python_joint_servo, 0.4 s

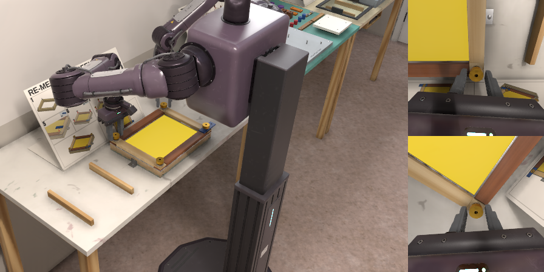R joints 96 32 -128 103 -55 -2 -151, 433 -156 68, 0 0 -100, 77 63 0, 35. L joints 74 32 -98 96 -75 -15 148, 435 111 69, 0 0 -100, 9 100 0, 35. Torso joints 823. Base. Camera -576 1069 1131, 44 -66 -61, -80 -59 7
right.servo_j([1.671, 0.553, -2.230, 1.791, -0.962, -0.044, -2.633])
right.gripper.move(0.035)
left.servo_j([1.293, 0.552, -1.713, 1.680, -1.307, -0.270, 2.590])
left.gripper.move(0.035)
torso.move(0.823)
base.move(0.000, 0.000, 0.000)

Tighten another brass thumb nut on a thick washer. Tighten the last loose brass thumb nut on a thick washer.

right.servo_j([1.672, 0.552, -2.230, 1.790, -0.963, -0.041, -2.638])
right.gripper.move(0.000)
left.servo_j([1.292, 0.553, -1.713, 1.677, -1.306, -0.270, 2.588])
left.gripper.move(0.000)
